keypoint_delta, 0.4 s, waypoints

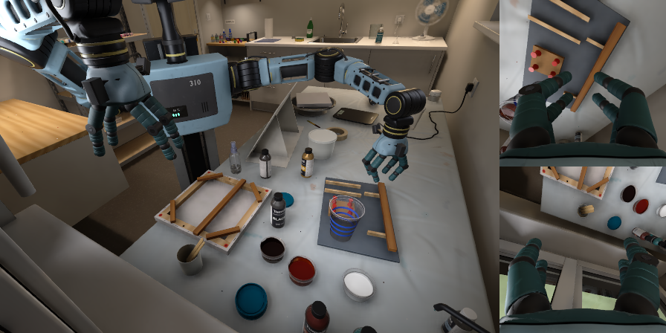R -204 195 360, 0 100 0, 99 0 -17, 112, tips 19 -66 131, 19 66 131, -19 66 131, -19 -66 131. L 373 454 580, -1 100 0, 100 1 10, 30, tips 18 23 131, 19 -23 131, -19 -23 131, -19 23 131. Base. Camera 602, -3 57 82, 100 6 0

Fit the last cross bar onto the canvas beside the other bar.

R500500500i500500500m500500500 L551536535495500481508501519i500501500m500500500r500500500 B500500500
